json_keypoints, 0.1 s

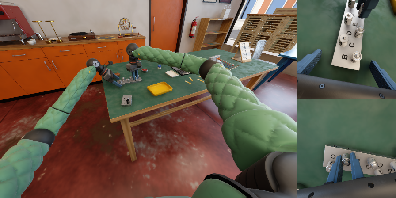R 889 -155 891, 0 0 -100, -44 90 0, 18. L 904 -21 868, 1 -67 -75, -100 -1 0, 110. Camera 146 -27 1300, 72 -24 -65, -31 -95 0
{"right": {"points": [889.6, -154.8, 1011.1, 897.6, -171.8, 891.0, 881.0, -137.7, 891.1]}, "left": {"points": [903.3, 59.4, 957.6, 839.2, -21.4, 868.2, 969.2, -19.7, 868.0]}}

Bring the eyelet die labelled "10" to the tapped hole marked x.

{"right": {"points": [889.5, -155.1, 1028.4, 893.5, -164.1, 908.3, 884.9, -146.0, 908.4]}, "left": {"points": [902.8, 62.5, 969.3, 838.8, -18.4, 880.0, 968.8, -16.7, 879.8]}}
